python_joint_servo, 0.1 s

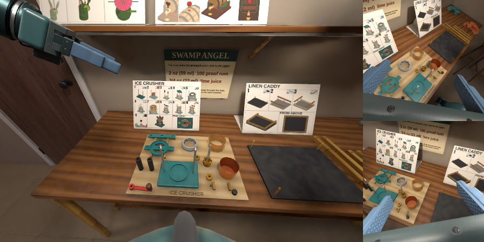R joints 92 115 -31 137 -59 71 5, 283 -319 485, 82 26 -51, 41 -88 22, 110. L joints 76 53 -26 111 -73 86 4, 430 171 477, 37 -74 -56, -86 -50 9, 110. Torso joints 409. Base. Camera 117 3 551, 79 2 -61, 2 -100 0
right.servo_j([1.602, 2.007, -0.540, 2.398, -1.024, 1.231, 0.080])
right.gripper.move(0.110)
left.servo_j([1.328, 0.923, -0.455, 1.936, -1.282, 1.503, 0.068])
left.gripper.move(0.110)
torso.move(0.409)
base.move(0.000, 0.000, 0.000)

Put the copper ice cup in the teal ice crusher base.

right.servo_j([1.605, 2.009, -0.537, 2.399, -1.020, 1.234, 0.080])
left.servo_j([1.328, 0.926, -0.452, 1.941, -1.281, 1.502, 0.070])
base.move(0.019, 0.005, -0.017)
